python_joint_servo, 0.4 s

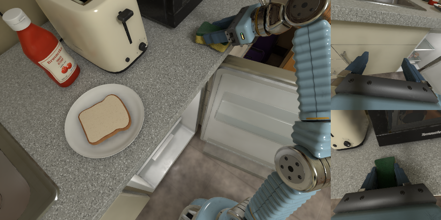R joints 34 -2 -14 48 27 79 135, 391 -587 943, 83 -8 -55, -10 -100 0, 46. L joints 6 -44 4 118 19 51 138, 325 246 847, 82 -36 -45, -40 -91 -2, 94. Torso joints 132. Camera 282 -153 1317, 28 -36 -89, -88 -46 -9
right.servo_j([0.599, -0.039, -0.253, 0.840, 0.475, 1.373, 2.349])
right.gripper.move(0.046)
left.servo_j([0.109, -0.771, 0.067, 2.055, 0.331, 0.897, 2.417])
left.gripper.move(0.094)
torso.move(0.132)

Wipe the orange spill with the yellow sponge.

right.servo_j([0.596, -0.048, -0.249, 0.867, 0.470, 1.353, 2.343])
right.gripper.move(0.045)
